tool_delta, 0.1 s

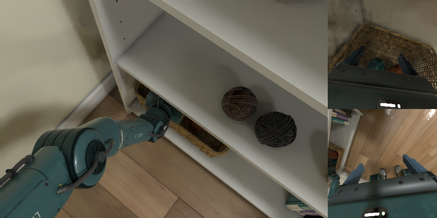R 248 381 -313, 0 100 0, 12 0 -99, 110. L 60 765 343, 42 51 75, 87 1 -49, 95. Camera 1020, 2 94 34, 100 -2 0

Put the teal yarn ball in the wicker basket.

L499499497
